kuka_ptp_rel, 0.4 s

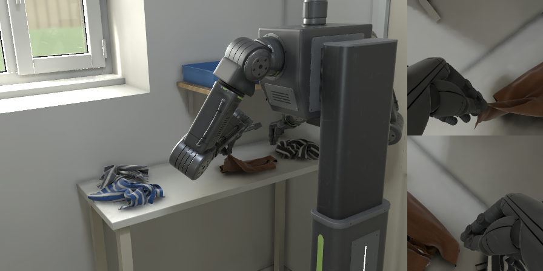R joints -11 30 -24 128 -9 -64 42, 416 -179 897, 21 0 -98, 98 -3 21, 0, tips 13 39 104, 21 42 105, 5 40 105, -9 36 48, -18 35 43. L joints 15 30 -59 122 -12 -72 67, 414 34 905, 20 -17 -96, -97 6 -21, 0, tips 9 -41 104, 17 -39 104, 1 -41 107, -11 -39 102, -24 -40 92. Torso joints 823. Base. Camera -828 902 1420, 82 -50 -29, -53 -85 -3

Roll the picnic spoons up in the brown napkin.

R: PTP_REL {A1 0.87, A2 0.44, A3 0.52, A4 -0.62, A5 0.69, A6 0.49, A7 -0.29}
R: SET_thumb({thumb_x -0.4, thumb_y 1.6, thumb_z -0.8})
R: SET_index({index_x -0.1, index_y -0.7, index_z -0.4})
R: SET_middle({middle_x -0.4, middle_y 0.0, middle_z -0.3})
R: SET_ring({ring_x 0.1, ring_y -1.2, ring_z 2.7})
R: SET_little({little_x -0.4, little_y -1.2, little_z 1.4})
L: PTP_REL {A1 0.92, A2 -0.81, A3 0.01, A4 -0.87, A5 -0.49, A6 0.22, A7 -0.26}
